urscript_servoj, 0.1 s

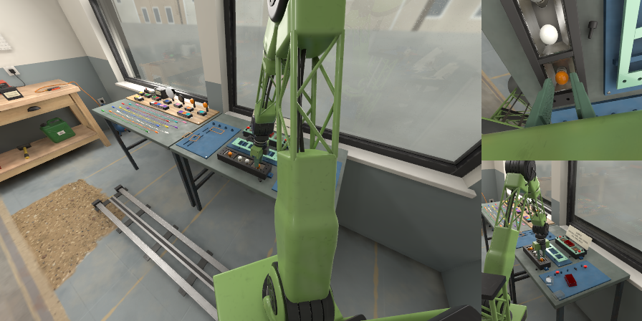R joints 10 26 133 0 21 -52, 606 -95 871, 0 0 -100, 67 -75 0, 30. Torso joints 546. Base. Head -16 42. Camera 20 172 1474, 71 -20 -67, -28 -96 0
servoj([0.1733, 0.4561, 2.3174, 0.0073, 0.3690, -0.9089])
rq_move(182)
set_torso([0.546])
set_base([0.000, 0.000, 0.0000])
set_head([-0.2793, 0.7344])

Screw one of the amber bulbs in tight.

servoj([0.1734, 0.4768, 2.3269, 0.0081, 0.3401, -0.9094])
set_base([0.000, 0.000, -0.0002])
